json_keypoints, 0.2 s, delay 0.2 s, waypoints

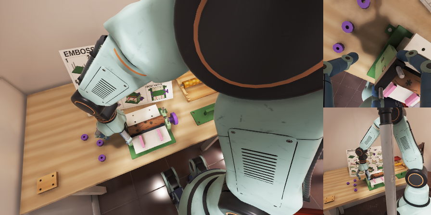R 287 261 96, 0 1 -100, -1 -100 -1, 80, tips 0 -46 146, 44 22 147, -43 23 147. Base. Head -22 60. Camera 39 185 642, 46 -19 -87, -37 -93 0
{"arm": {"points": [287.3, 260.0, 215.8, 287.1, 311.3, 96.3, 286.6, 211.0, 95.4], "thumb": [0.0, -46.4, 146.4], "index": [43.9, 22.2, 146.7], "middle": [-43.4, 22.6, 146.6]}, "base": [0.0, 0.0, 0.000], "head": [-0.383, 1.048]}

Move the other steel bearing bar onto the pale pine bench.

{"arm": {"points": [287.2, 259.7, 216.7, 287.0, 303.4, 97.1, 286.4, 218.1, 96.3], "thumb": [0.0, -46.8, 146.1], "index": [32.3, 18.3, 145.8], "middle": [-32.7, 18.8, 145.6]}, "head": [-0.382, 1.046]}
